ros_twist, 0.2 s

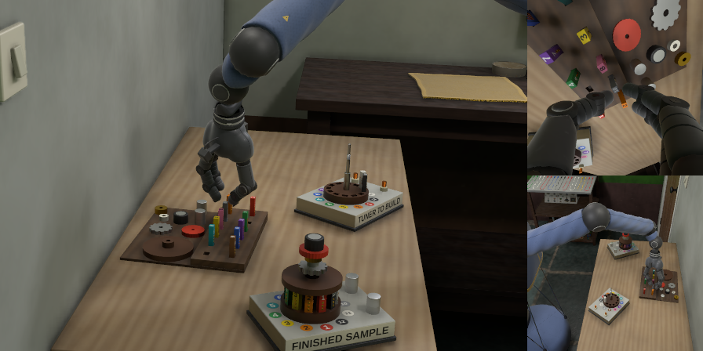R 895 -80 78, 0 -31 -95, 79 -58 19, 21, tips 0 -14 176, 15 20 178, -15 39 178. Base. Camera 789 1602 718, 2 -94 -33, -100 -3 4

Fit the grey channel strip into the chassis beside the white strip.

twist: {linear: {x: 0.003, y: 0.001, z: -0.045}, angular: {x: 0.00, y: 0.01, z: -0.05}}
gripper: {position: 0.021}
thumb: {thumb_x: 0.000, thumb_y: 0.000, thumb_z: 0.000}
index: {index_x: 0.000, index_y: 0.000, index_z: 0.000}
middle: {middle_x: 0.000, middle_y: 0.000, middle_z: 0.000}
cmd_vel: {linear: {x: 0.000, y: 0.000}, angular: {z: 0.00}}
